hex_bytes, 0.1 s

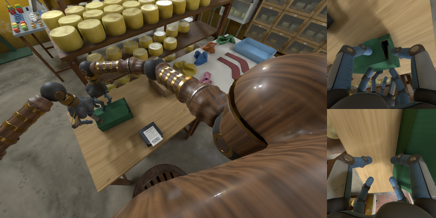R -466 734 551, -11 99 -8, -24 -10 -96, 80, tips 0 -50 179, 49 -1 179, 0 50 179, -50 0 179. L -416 657 376, 12 98 16, -62 20 -76, 81, tips 0 50 179, 50 0 178, 1 -51 179, -50 0 179. Base. Camera 813, 0 84 54, 100 0 0

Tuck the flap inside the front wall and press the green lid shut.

7F880F8158008008009768008008008008008008008008008008008007F67FF82088D6F384E97F800800800800800800800800800800800800800800800
